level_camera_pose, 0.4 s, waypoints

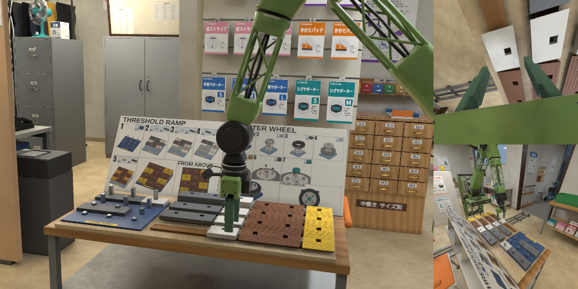R 53 426 1104, 0 100 0, 23 0 97, 70. Base. Camera 478, 1 19 98, 100 -3 0
R513606526500600500523500597070 B500500500

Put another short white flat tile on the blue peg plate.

R513612526500600500524500597070
